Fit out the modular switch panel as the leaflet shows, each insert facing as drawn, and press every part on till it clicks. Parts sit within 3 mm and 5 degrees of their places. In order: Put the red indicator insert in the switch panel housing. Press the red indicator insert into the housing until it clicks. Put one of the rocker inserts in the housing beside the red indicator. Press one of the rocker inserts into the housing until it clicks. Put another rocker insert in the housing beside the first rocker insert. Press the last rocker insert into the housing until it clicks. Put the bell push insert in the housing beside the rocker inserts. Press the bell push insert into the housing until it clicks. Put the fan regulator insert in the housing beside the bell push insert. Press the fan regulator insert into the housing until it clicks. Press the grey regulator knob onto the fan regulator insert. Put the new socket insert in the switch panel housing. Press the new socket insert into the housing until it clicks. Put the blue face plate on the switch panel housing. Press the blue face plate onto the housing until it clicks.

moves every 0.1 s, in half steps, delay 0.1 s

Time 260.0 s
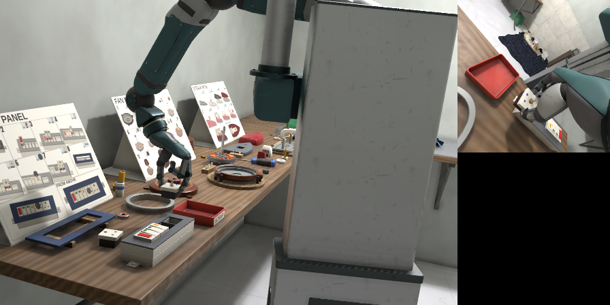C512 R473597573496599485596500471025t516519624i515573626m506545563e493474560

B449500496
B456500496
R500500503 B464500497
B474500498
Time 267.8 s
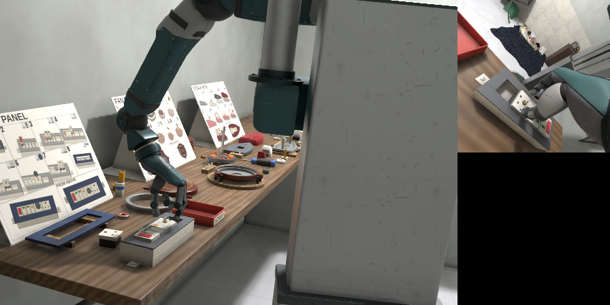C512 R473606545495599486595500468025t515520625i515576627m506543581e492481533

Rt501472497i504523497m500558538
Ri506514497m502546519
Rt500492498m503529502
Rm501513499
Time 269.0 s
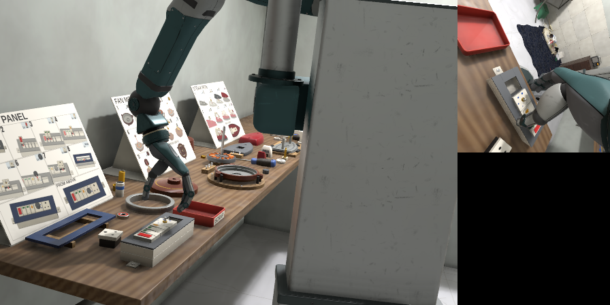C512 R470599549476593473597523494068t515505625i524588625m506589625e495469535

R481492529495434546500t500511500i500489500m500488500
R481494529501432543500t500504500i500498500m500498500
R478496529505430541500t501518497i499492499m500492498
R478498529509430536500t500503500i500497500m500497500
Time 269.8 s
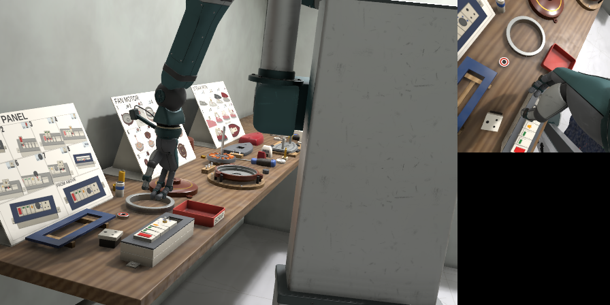C512 R461597561472580447535560572039t515520624i524574625m506574625e502460540

R477498525529428522500
R478500523531428519500
R478500520534430516500
R478502520537432513500
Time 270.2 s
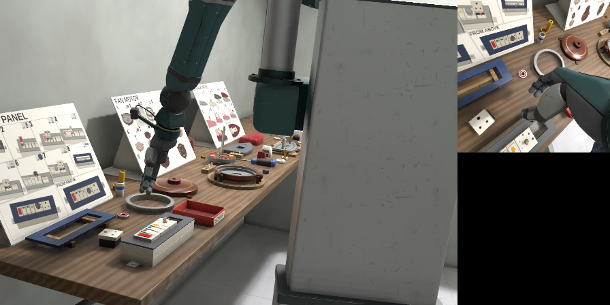C512 R457597566486588454484544588040t515519624i524574625m506574625e503460541

R478502520541432511500
R477504518543434508500
R480508514545438506500
R481510513543444502500
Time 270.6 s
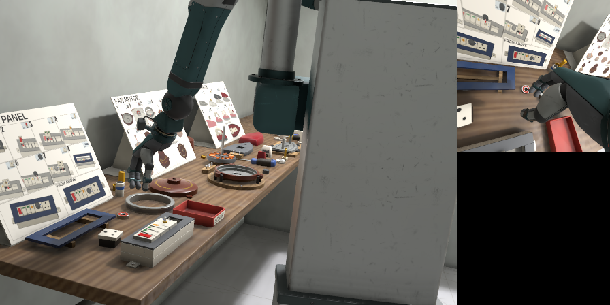C512 R453598571498597477441517579040t515519624i524574625m506574625e502461540

R487516510536456501500
R492520506524472502500
R496514502513486500500
hold
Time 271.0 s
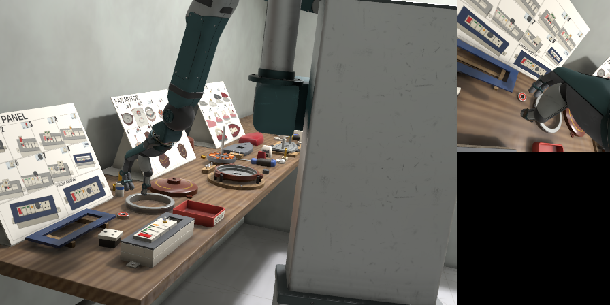C512 R450601574500600499421500561040t515519624i524574625m506574625e501466541

R500500500
hold
R500500500 B500500499
B504500497
B512500493
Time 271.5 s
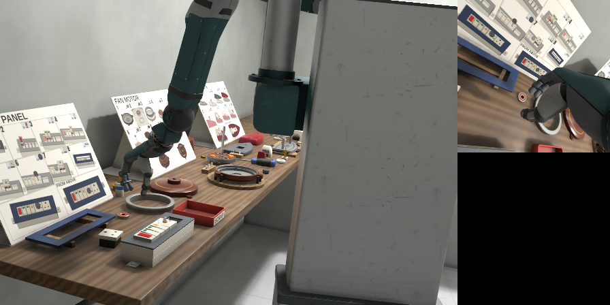C512 R450601574500600500420500560040t515519624i524574625m506574625e500466541

B521500488
B530500482
B538499477
B546499473
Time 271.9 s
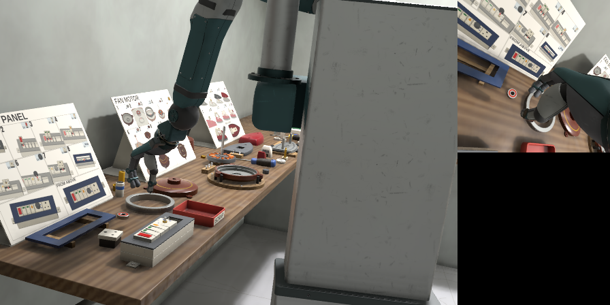C512 R454601585500600500422500563040t515519624i524574625m506574625e503466550

B552499470
R502500501 B559498467
R502500501 B564498462
B568497460
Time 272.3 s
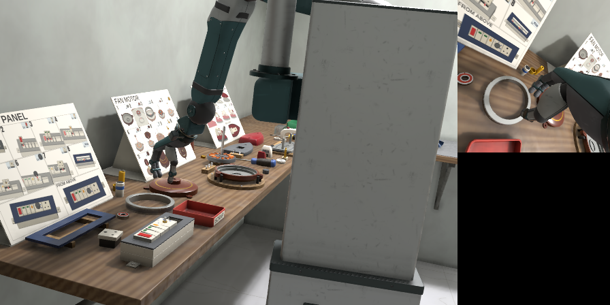C512 R466601615500600500428500569040t515519624i524574625m506574625e512466576

B571497459
B573497458
B574497459
R502500501 B573497458
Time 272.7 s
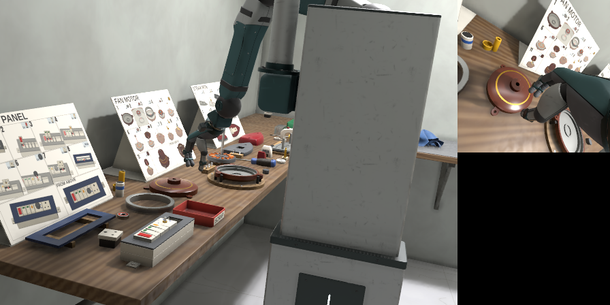C512 R487601656500600500437500577040t515519624i524574625m506574625e528466611

B572497459
B569497460
B565498463
B561498466
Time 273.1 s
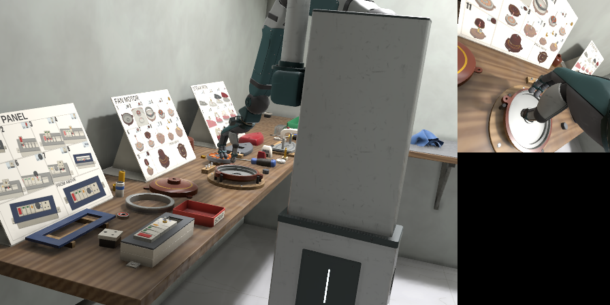C512 R513601694500600500447500585040t515519624i524574625m506574625e548466644

B556498468
B548498471
B541499477
B533499482
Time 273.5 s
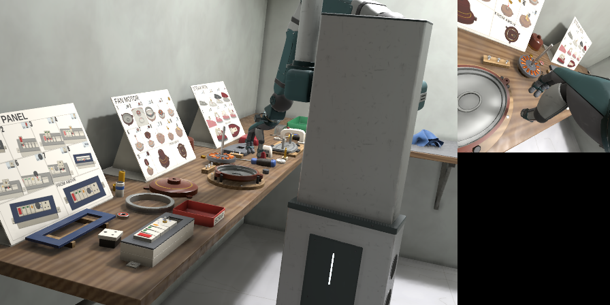C512 R537602721500600500455500589040t515519624i524574625m506574625e567466669

R498498496 B525499486
B516500491
hold
hold
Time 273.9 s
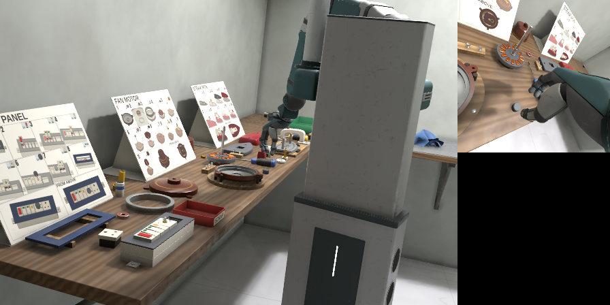C512 R548601733500600500459500591040t515519624i524574625m506574625e576466679

hold
hold
hold
hold
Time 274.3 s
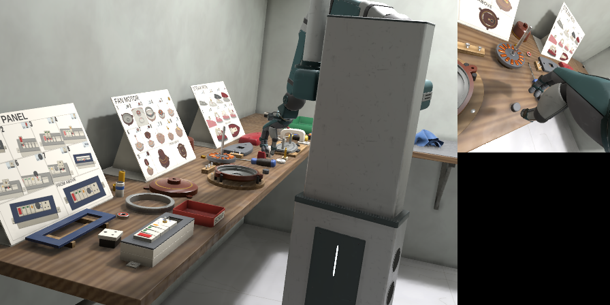C512 R548601733500600500459500591040t515519624i524574625m506574625e576466679

hold
R500524503
R499550507
R499562510
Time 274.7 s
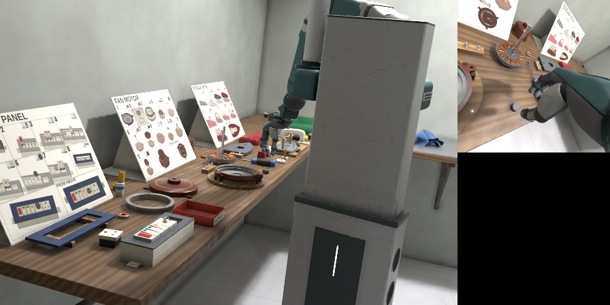C512 R548603733500600500459500591040t515519624i524574625m506574625e576468680

R499558507
R500550503
R500540500
R500532500
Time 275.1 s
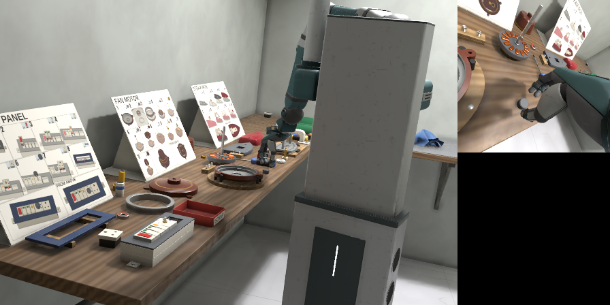C512 R548615735501600500459501591040t515519624i524574625m506574625e575480682

R500524500
R500514500
hold
hold
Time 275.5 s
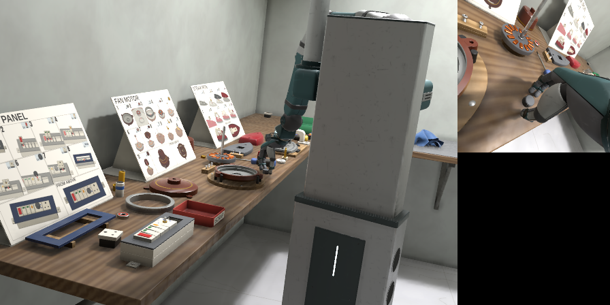C512 R548620735500600500459500591040t515519624i524574625m506574625e575485682

Rt500505500i500495500m500496500
hold
Rt500505500i500495500m500496500
Rt500504500i500495500m500496500
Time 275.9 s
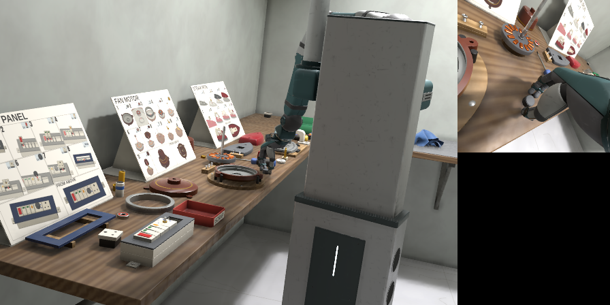C512 R548620735500600500459500591032t515523624i524570625m506571625e575485682

Rt500504500i500495500m500496500
Rt500504500i500495500m500496500
Rt500504500i500495500m500496500
Rt500504500i500495500m500496500
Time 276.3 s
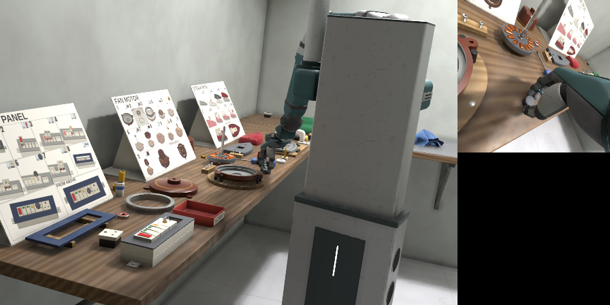C512 R548620735500600500459500591023t515528624i524564626m506567625e575485682

Rt500499500i500499500m500496500
Rt500499500m500496501
Ri500501499m500496500
Rt500503500i500498500m501500500
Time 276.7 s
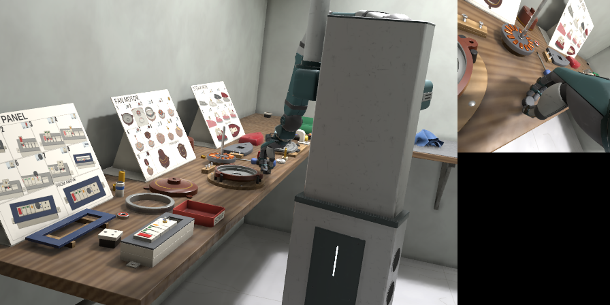C512 R548620735500600500459500591021t515527625i524563626m506562626e575485682

Rt501510498i500495499m500498498
Rt501515496i499493498m500496497
Rt501513497
Rt501511497
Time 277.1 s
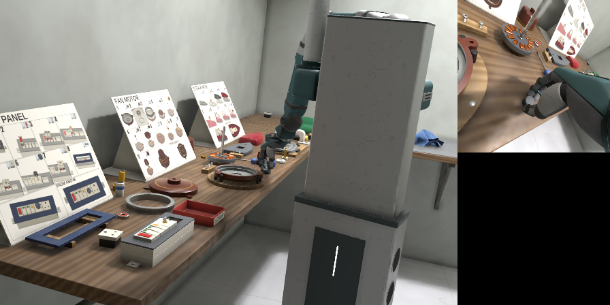C512 R548620735500600500459500591018t515529624i524562625m506562625e575485682

hold
hold
R500472497
R499444492
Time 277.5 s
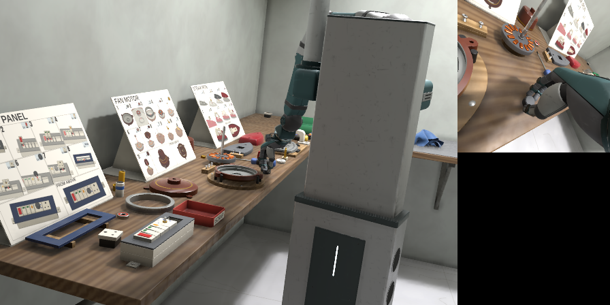C512 R548620735500600500459500591018t515529624i524562625m506562625e575485682

R493424468500498500500t502512497
R488422443500494500500
R482434419500490500500t502513496i499493498m500494498
R476454404500488500500t502515496i499492498
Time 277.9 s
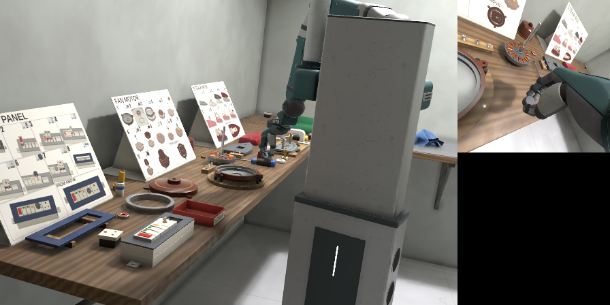C512 R546605727500600501456499590018t515529624i524562625m506562625e574470680

R472470393497486500500
R472480390497484500500i498491498m499493498
R472486390498482499500i498491497
R474488394500482500500
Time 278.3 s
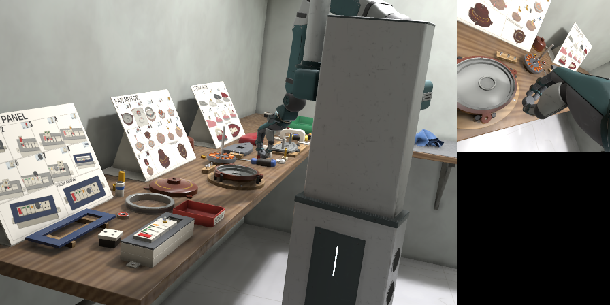C512 R541599705499600500447500585017t515530624i524562626m506562625e568460673

R477490413499484502500
R483492436497488500500
R490496465
Rt501511497i499494498m500496498
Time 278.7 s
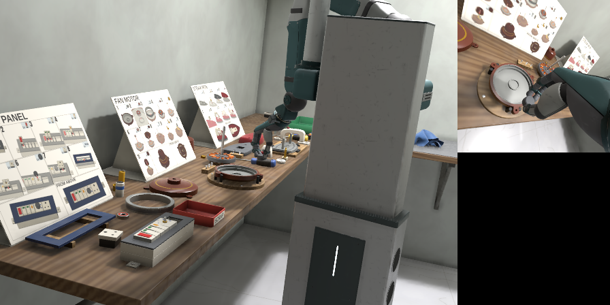C512 R538597690499600500439500579017t515529624i524562625m506561625e561456666

R498500496
hold
hold
hold
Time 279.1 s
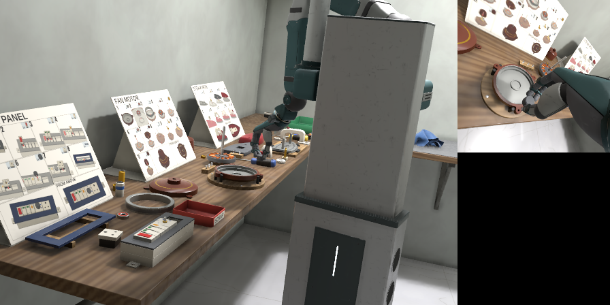C512 R537597689499600499439500579018t515529624i524562625m506562625e561456666

B498500503
B490500512
B479500525
R497500495 B467499540
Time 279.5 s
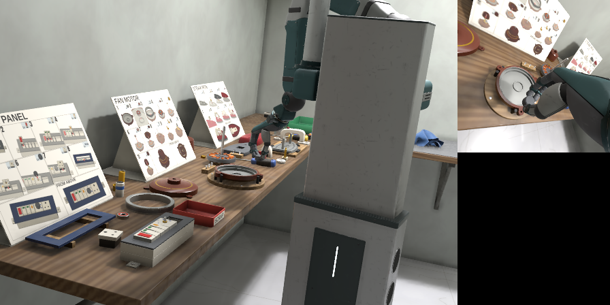C512 R534597686499600499437500578018t515529624i524562625m506562625e559456664

B456498553
B447497562
R500498497 B440496568
R500498497 B436496574
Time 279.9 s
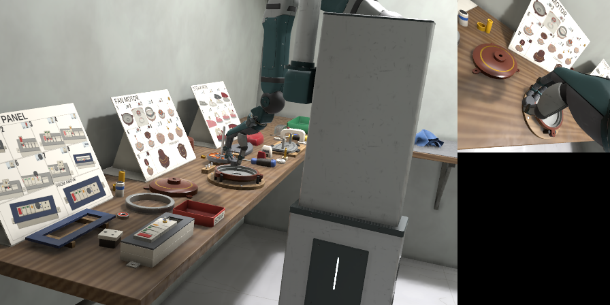C512 R511597657499600499426500567018t515529624i524562625m506562625e541456642

B432495578
B431495580
R501498498502500501500 B431495579
R501498498 B434495575
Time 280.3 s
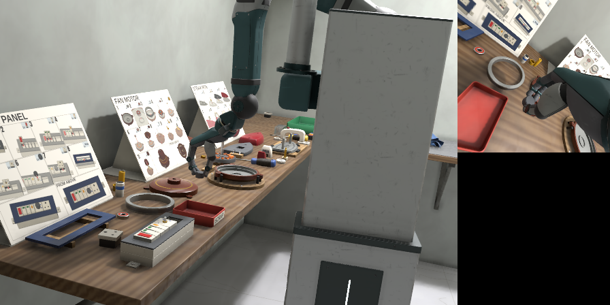C512 R489597616500600499414501551018t515529624i524562625m506562625e520456603

B440496569
R500500503500500500500 B447496560
R502500504 B455497550
B465498538
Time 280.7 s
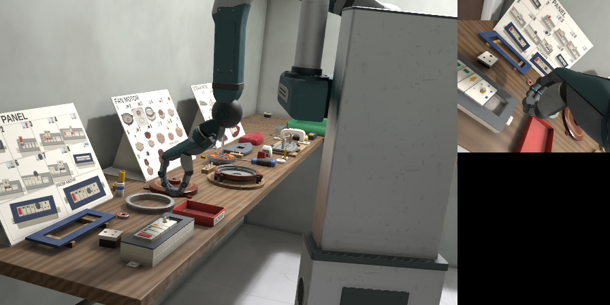C512 R474597565500600499405500530018t515529624i524562625m506562625e508456563

B476499525
B488499512
R500500506
hold
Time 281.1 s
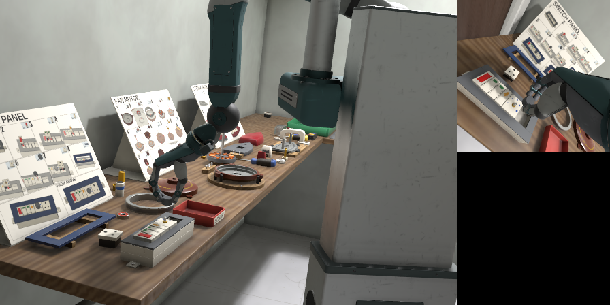C512 R473597549500600499403500524018t515529624i524562625m506562625e505456546

hold
hold
hold
hold
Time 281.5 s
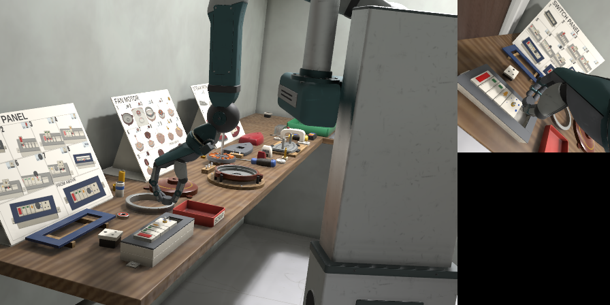C512 R473597550500600499403500525018t515529624i524562625m506562625e506456546

R501510490500498500500
R500520479498496499500
R499524476500494497500
R498520480
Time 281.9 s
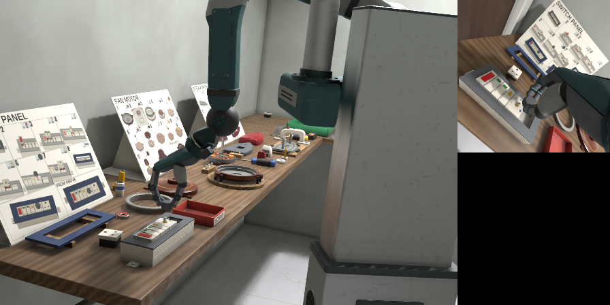C512 R473599547500600499403501523018t515529624i524562625m506562625e504458545

R499512489500498500500
hold
R501500498
R501500498500500500500
hold
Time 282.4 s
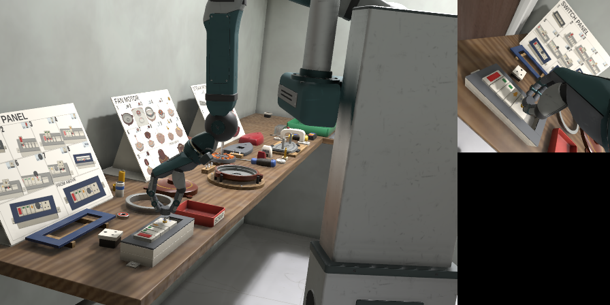C512 R473601545501600498402501521018t515529624i524562625m506562625e503460543

hold
R502506504499502502500
R503510505499504504500
R502512504
R500510503
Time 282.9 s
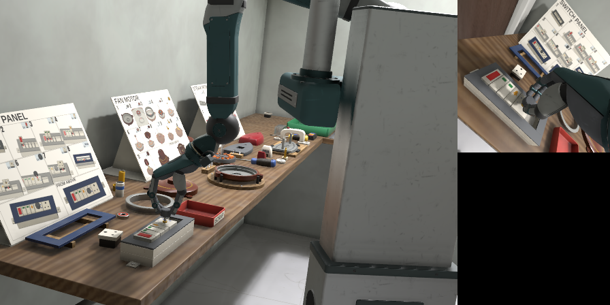C512 R473603546499600498403500523018t515529624i524562625m506562625e503462544

R500508500
R500508500
Rt501510497i498493498m501496499
hold
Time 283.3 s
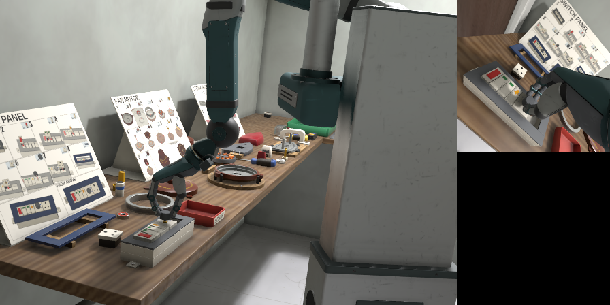C512 R473605546499600498403499523018t515529624i524562625m506562625e502464544

hold
hold
R502506501t501513497i499492498m499495498
R500510500t502521493i498488496m499492496
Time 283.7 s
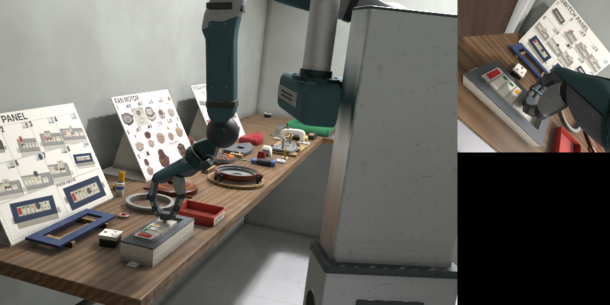C512 R473605546499600498403499523018t515529624i524562625m507562625e502464544

R500514500t502522493m499491496
R501514498t503523492i498486495m500490496
R503518500t504526491i497486495m500489496
R502522501t504529489i497484494m500488495
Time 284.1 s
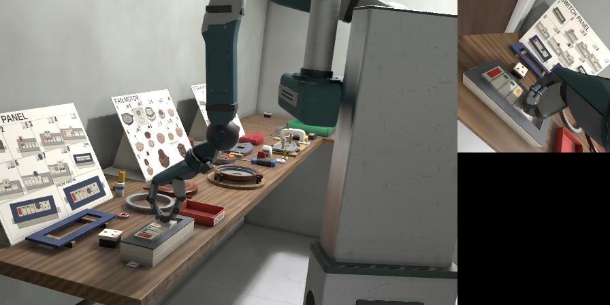C512 R473606546498600498403499523016t514530624i524561625m506561624e501466544

R502520501t505531487i496483493m499486494
Rt505532487i497484494
Rt505532487
hold
hold
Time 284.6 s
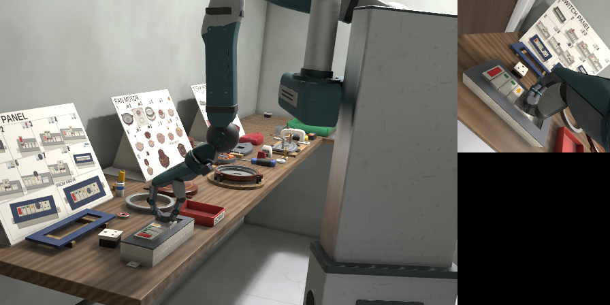C512 R473607546498600498403499523016t514530624i523561625m506561624e501467544

R500504500
R500492500
R500492500
Rt505529489i498485495m500488495
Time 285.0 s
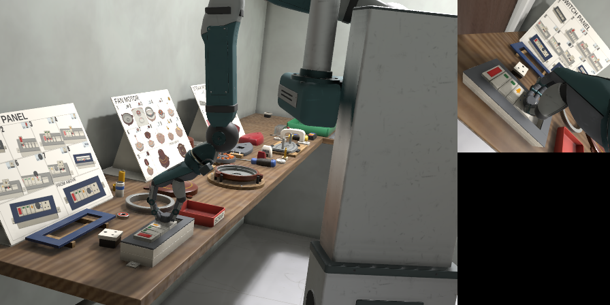C512 R473607546499600498403499523016t513530624i524561625m506560625e501466544

Rt505531488i498484494m500487494
Rt505532487m499486493
Rt503525491i497488496m499489495
Rt501509498i498496499m500496499
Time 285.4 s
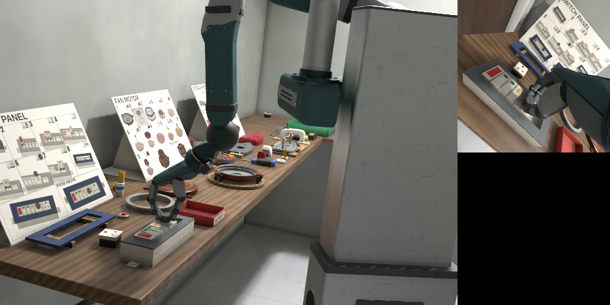C512 R473607546499600498403499523016t514530624i525560625m506561625e501466544

Rt500499500i499502500m501501500
Rt500497500i500503500m501503500
Rt500496500i500505500m500505500
R502498501t501490500i500512500m500512500
Rt502492500i500510500
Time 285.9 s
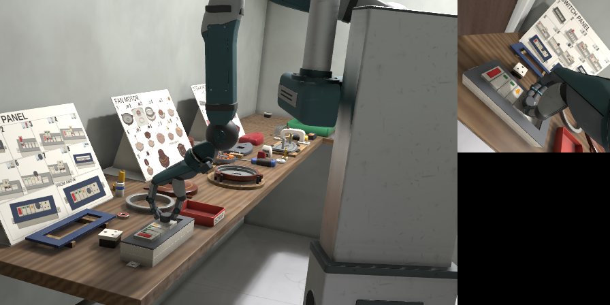C512 R473606546499600498403499523023t513526625i524564626m507564625e501466544

Rt501496500i500506500m500507500
Rt501500500
hold
hold
R501490498
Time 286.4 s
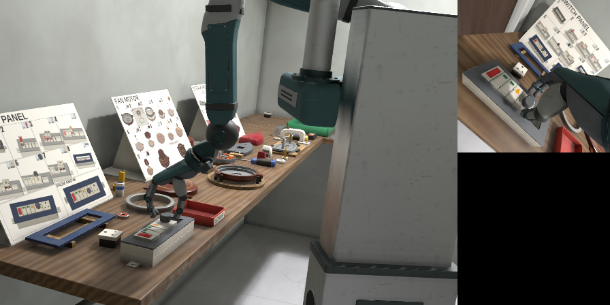C512 R473606546499600498403499523039t515520625i524573626m507574625e502466544

R503482500
R501486498
hold
hold
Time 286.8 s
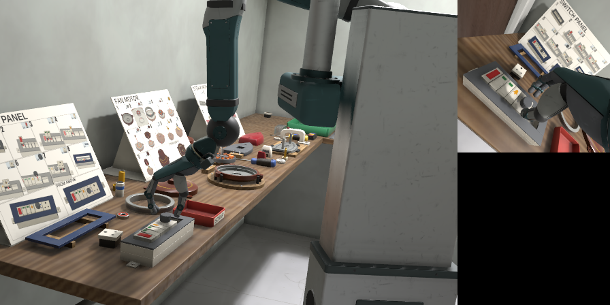C512 R473604546499600498403499523039t515520625i524573626m506574625e502463544

hold
Ri499500500
Rt500497501i499505501m500495498
Rt500487502i497515502m499483487
Rt500476500i495525500m499471467
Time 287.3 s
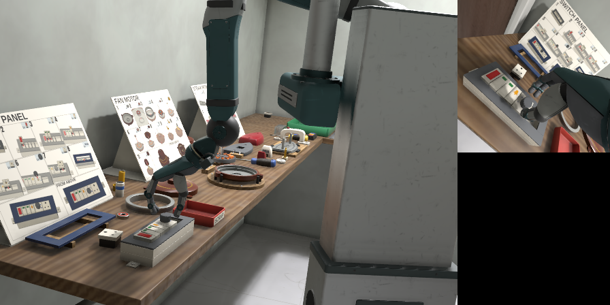C512 R473604546499600498403499523039t515519625i524574626m506573625e502463544

Rt500473497i494526497m500476458
Rt500480497i494517496m501488465
Rm501498481
hold
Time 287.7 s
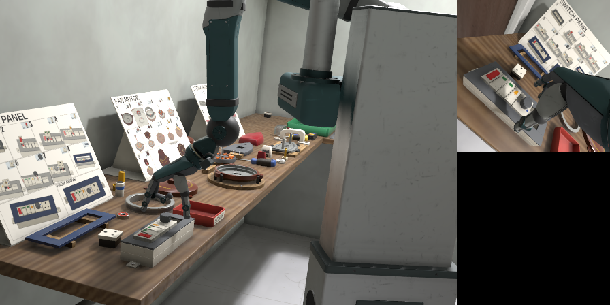C512 R473604546499600498403499523067t515492624i517603625m506543582e502463544

Rm500500497
Rm500500499
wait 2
R490482497t500510502i499490502
R474468494498498499500t500516502i499482502
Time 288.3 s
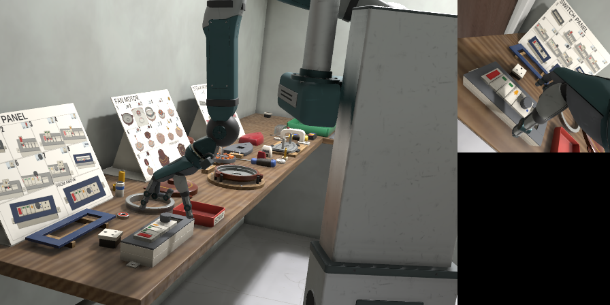C512 R473604546499600498403499523072t515488623i516606624m506544574e502463544

R448468485498496499500t500515501i500484501
R426480479497494500500t500510500i500489500
R411490475497494500500t500509500i500496500
R410502474497494500500t500504500i500495500
